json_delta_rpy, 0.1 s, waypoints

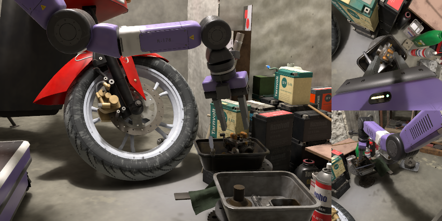R 980 -24 285, 29 14 -95, 83 -53 18, 50. Camera 653 -882 543, 15 96 -23, 99 -16 -1

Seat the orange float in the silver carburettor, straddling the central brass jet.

{"arm": {"position": {"x": 3.9, "y": -0.8, "z": -2.0}, "rotation": {"roll": -5.1, "pitch": 2.9, "yaw": 15.5}}}
